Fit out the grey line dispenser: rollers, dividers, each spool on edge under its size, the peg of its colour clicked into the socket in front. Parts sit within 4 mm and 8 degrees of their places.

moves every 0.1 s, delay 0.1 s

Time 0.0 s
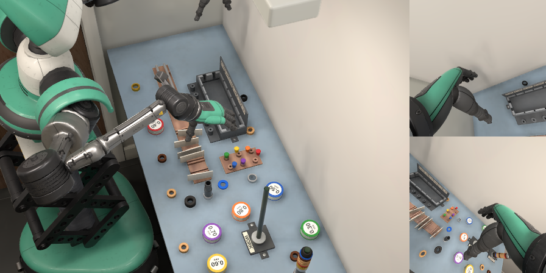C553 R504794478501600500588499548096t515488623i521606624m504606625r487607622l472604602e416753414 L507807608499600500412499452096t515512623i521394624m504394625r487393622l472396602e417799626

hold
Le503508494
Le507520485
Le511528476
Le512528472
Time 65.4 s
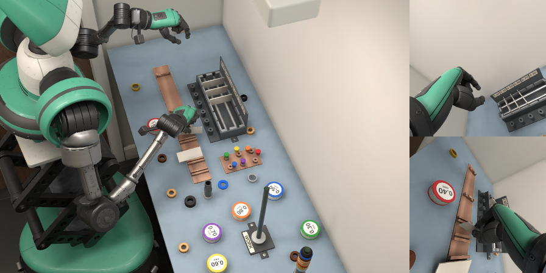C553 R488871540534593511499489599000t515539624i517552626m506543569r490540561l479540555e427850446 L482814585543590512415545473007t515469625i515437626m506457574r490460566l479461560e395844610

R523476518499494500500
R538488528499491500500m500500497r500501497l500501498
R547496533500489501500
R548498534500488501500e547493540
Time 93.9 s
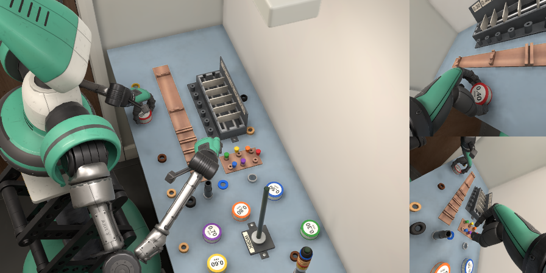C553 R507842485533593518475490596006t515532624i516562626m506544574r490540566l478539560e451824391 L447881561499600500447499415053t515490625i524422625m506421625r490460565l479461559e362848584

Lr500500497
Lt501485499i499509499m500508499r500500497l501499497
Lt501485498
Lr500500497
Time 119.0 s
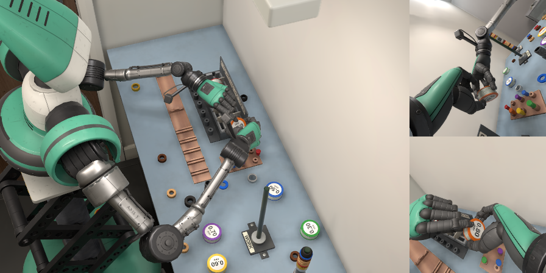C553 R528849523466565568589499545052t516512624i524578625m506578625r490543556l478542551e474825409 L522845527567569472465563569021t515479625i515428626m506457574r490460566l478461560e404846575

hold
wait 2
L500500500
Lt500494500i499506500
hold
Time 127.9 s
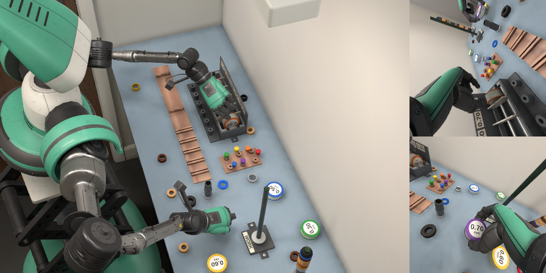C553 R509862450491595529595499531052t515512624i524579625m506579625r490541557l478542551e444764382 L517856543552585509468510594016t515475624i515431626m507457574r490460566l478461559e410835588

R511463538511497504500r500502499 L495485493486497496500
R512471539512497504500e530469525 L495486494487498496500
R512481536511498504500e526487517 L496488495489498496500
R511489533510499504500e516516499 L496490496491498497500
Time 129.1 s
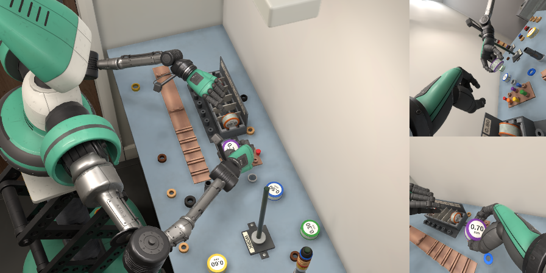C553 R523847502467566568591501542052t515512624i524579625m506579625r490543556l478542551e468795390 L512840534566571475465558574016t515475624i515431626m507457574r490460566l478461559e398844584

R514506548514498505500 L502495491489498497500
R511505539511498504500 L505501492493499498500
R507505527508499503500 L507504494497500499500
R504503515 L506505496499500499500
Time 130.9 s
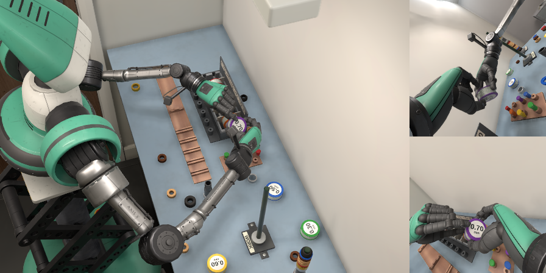C553 R528849523460547579589499546052t515512624i524579625m506579625r490543556l478542551e474823408 L522845528569565469465568565021t515479624i515428626m507457574r490460566l478461559e402847575

hold
L500499500t500496500i499504500
Lt500494500i499507500
Lt500494500i500507500
Lt500495500i501508500
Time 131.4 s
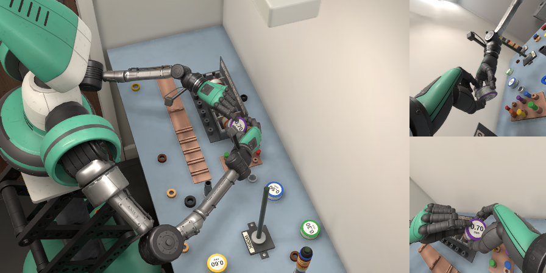C553 R528849523460547579589499546052t515512624i524579625m506579625r490543556l478542551e474823408 L522845528569565469465568565017t515476624i515431626m507457574r490460566l478461559e402847575

Lt500495500i501508500
Lt500501500i500505500
Lt501496499i501506498
Lt501490497i502509496m500500497r500499498l501499498
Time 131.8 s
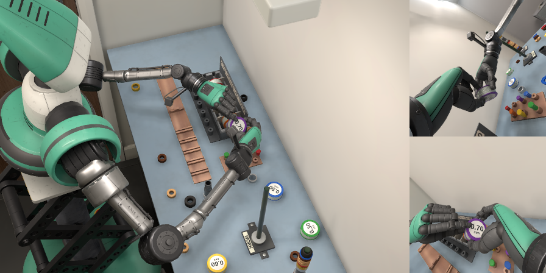C553 R528849523460547579589499546052t515512624i524579625m506579625r490543556l478542551e474823408 L522845528569565469465568565011t515473625i515437627m507457574r490460566l478461559e402847575

Lt501486496i502511496r500500497
Lm500500497l501499497
Li502512497m500500497r500500497
Li502513496m500500497r500500497l500500498
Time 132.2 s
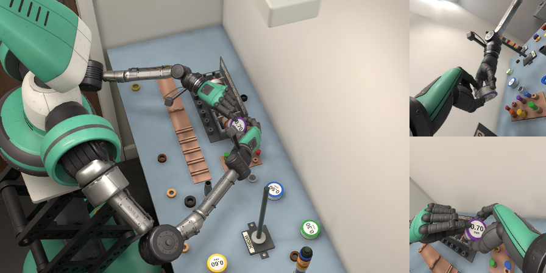C553 R528849523460547579589499546052t515512624i524579625m506579625r490543556l478542551e474823408 L522845528569565469465568565010t515472624i516438626m507456571r490460563l479460557e402847575

Lm500500497l500500498
Lm500500497r500500497l500500498
R500500500t500508500i500496500m500496500
R500501500t499500500i500499500m500499500 L500501500m500500497r500500497l500499498
Rt500499500i500501500m500501500
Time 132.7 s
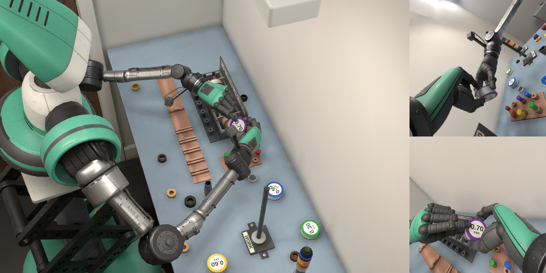C553 R528850523460547579589499546053t515512624i524579626m506580625r490543556l478542551e474823408 L522845528569565469465568565010t515472624i516438626m507456567r491460559l479460554e402847575

Rt500499500i500502500m500502500 Lm500500497r499499498l500499498
Rt500499500i500503500m500503500
R499498500t500498500i500503500m500503500 L499498500
R502501495t500493500i500509500m500508500r500498504l500499503 L497496501m500499499r500499499l500499499
R506506488t500492500i500509500m500509500 L494493503500500501500
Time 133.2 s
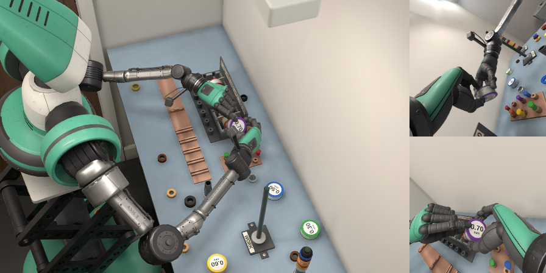C553 R528850523460547579589499546058t515509624i524582626m506583625r490543556l478542551e474823408 L522846528569565469465568565010t515472624i516438626m507456564r490459557l478459552e402847575

R507511476498500499500t500494500r500498507l501498506 L492491507502500501500
R504512464494501498500l500499503 L493490511506501502500r500498499
R498510454490502496500l500500503 L495490513509502503500
R491508448486502494500r500500502l500500502e489454463 L497492514511503504500
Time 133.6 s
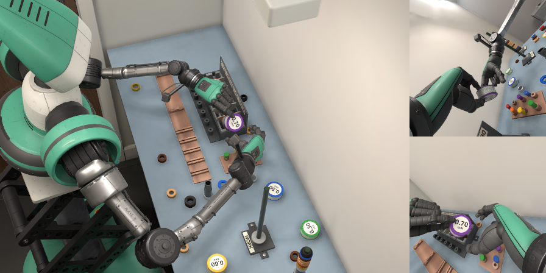C553 R530854512462552576589500545074t515502624i524591626m507591625r490541563l478540556e470819400 L519842531568568472464564568010t515472624i516438626m507455563r490457556l478458551e402845580

R487507445483502493500r500500502 L497494515513503504500
R486505445483502493500 L497496516513503504500
R485505446483502493500r500500502l501500501 L497498516513503504500
R485506447483502494500 L498499516513503504500
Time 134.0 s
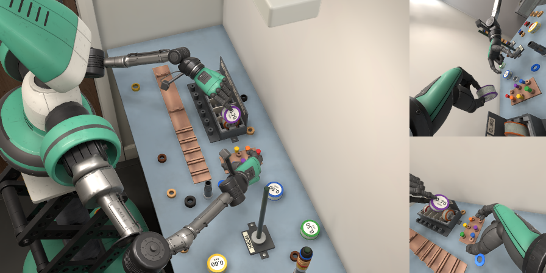C553 R527857493469569566591500542074t515502624i524591626m507591625r490541565l478540558e467800390 L518840536563575481464551578010t515472624i516438626m507455563r490457556l478458551e404841585

R486507446482502494500 L498499516513503504500
R487507444482502493500l500499501 L498499516513503504500
R486506444483502493500 L498501515513503504500
R486506444483502493500 L498502515513503504500
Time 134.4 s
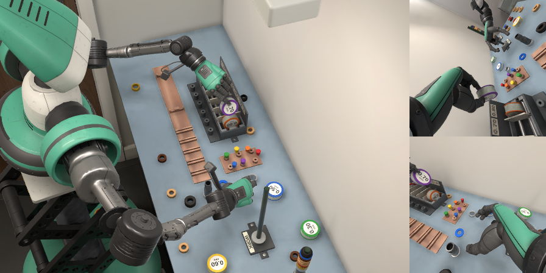C553 R522860470479585548592501539074t515502624i524591626m507591625r490541566l479540559e464770388 L517841544558581492465534587010t515472624i516438626m507455563r490457556l478458551e407836590

R486507445483503493500 L497506515513503504500
R486508445482502493500 L497511515513503504500t502488497i501512496
R485508446482502494500 L498518515513503504500
R486508446482502494500 L499525514512503504500
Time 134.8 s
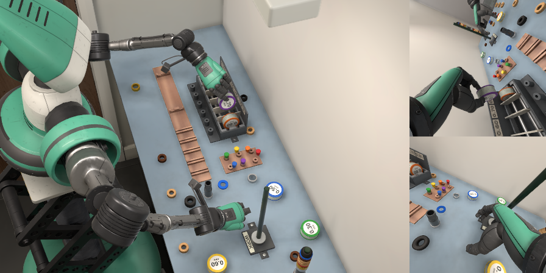C553 R517864447490596527594500535074t515502624i524591626m507591625r490541566l479539560e458753392 L516843550553584505467515593010t515472624i516438626m507455563r490457556l478458551e409831593

R487508449484503494500 L499526510509502503500
R488510455486502494500 L500525507506501502500
R491512466489501496500 L501519504
R495514480493501498500 L501514502502500501500
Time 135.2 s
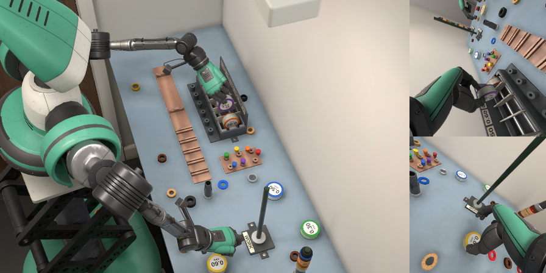C553 R512868424500600504595498532074t515502624i524591626m507591625r490541566l479539560e462743401 L515855555550585515470501595010t516472624i515438626m507455563r490457556l478458551e409831593

R498512492 L501508501
R499508498 L501504500
hold
hold
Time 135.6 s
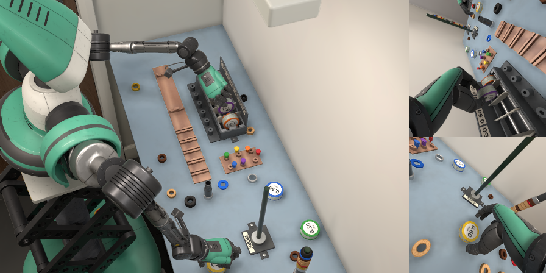C553 R511872420501600500595499531074t515502624i524591626m507591625r490541566l479539560e464745402 L516858556549586516470500595010t516472624i515438626m507455563r490457556l478458551e409831593

hold
hold
R500502501 L502503501500501499500
R501504501 L504507502501502499500
R501505501 L504512502
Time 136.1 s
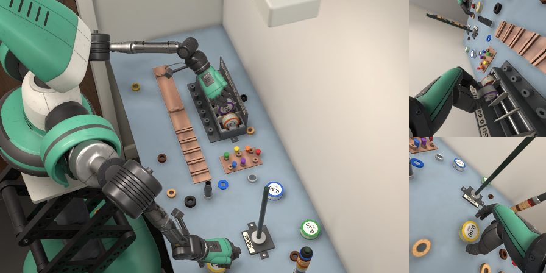C553 R511873421501600500595499531074t515502624i524591626m507591625r490541566l479539560e465746401 L516859556550585516470500596010t516472624i515438626m507455563r490457556l478458551e409831593

R501506501 L502514500
R500510501 L500514500
R500514500 L499512500
R500515500 L500509500
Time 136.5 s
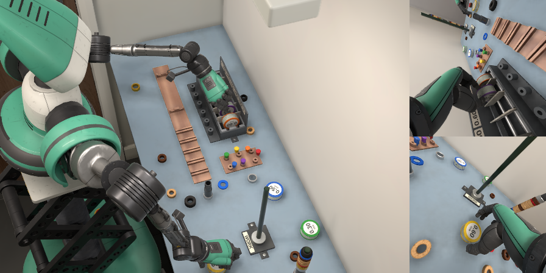C553 R511876421501600500595499531074t515502624i524591626m507591625r490541566l479539560e468749400 L517864556550585516471499596010t516472624i515438626m507455563r490457556l478458551e409833591

R500513500 L500506499
R500507500 L500502500t500488497
L499501500
hold
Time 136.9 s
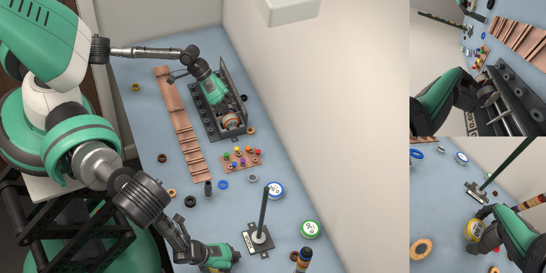C553 R512881421501600500595499531074t515502624i524591626m507591625r490541566l479539560e469753399 L517866556550585516471499596010t516472624i515438626m507455563r490457556l478458551e409833591

hold
L500499500
Rt500505500i500496500m500495500 Lt500494499i501506499
Lt501500500i500501500
Rt500505500i500496500m500495500 Lt500501500i500499500
